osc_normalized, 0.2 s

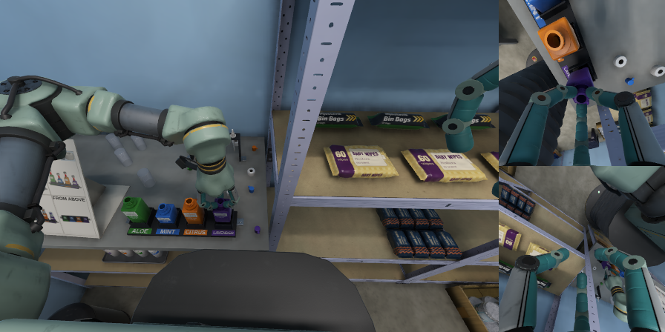R 228 -220 1314, 0 0 -100, -8 100 0, 45, tips 0 -31 147, 26 15 146, -26 15 146. L 372 90 982, 0 0 -100, 99 14 0, 17, tips 0 16 146, 14 -8 146, -14 -9 146. Base. Camera 103 2 1444, 65 2 -76, 4 -100 0

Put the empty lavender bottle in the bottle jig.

[0.000, 0.000, 0.000, 0.000, 0.000, 0.000, 0.37, 0.000, 0.000, 0.000, 0.000, 0.000, 0.000, 0.000, 0.000, 0.000, 0.006, -0.001, -0.033, 0.014, 0.015, 0.042, 0.97, 0.000, 0.006, 0.006, -0.001, -0.002, -0.006, 0.000, 0.000, 0.000, 0.000, 0.000, 0.000]
